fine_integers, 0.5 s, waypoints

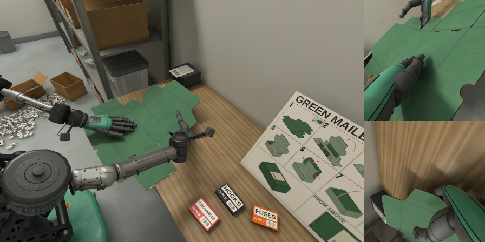R 703 -130 868, 35 94 7, 37 -7 -92, 46, tips 15 17 124, 21 78 126, 4 78 126, -13 80 121, -28 79 109. L 447 12 767, 19 -5 -98, -93 32 -19, 32, tips 56 -104 74, 26 -144 96, 4 -157 98, -18 -145 96, -40 -123 85. Base. Camera 406 -568 1394, 40 58 -72, 83 -56 1
70293,-12961,86803,-15278,-225,-5923,4574,1488,1691,12443,2130,7773,12566,416,7757,12577,-1343,7972,12114,-2753,7876,10925,44653,1239,76664,-17438,24541,-2322,3185,5550,-10354,7423,2623,-14422,9626,427,-15656,9844,-1769,-14549,9633,-3967,-12320,8487,0,0,0

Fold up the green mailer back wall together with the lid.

68913,-13094,88942,-14181,-2246,-6501,4382,1499,1678,12443,2035,7496,12469,420,7500,12481,-1304,7729,12116,-2743,7906,10927,44519,1396,75457,-17567,24643,-1994,1813,5552,-10356,7415,2709,-14503,9520,415,-15363,10180,-1766,-14490,9719,-3974,-12309,8452,-4,4,2
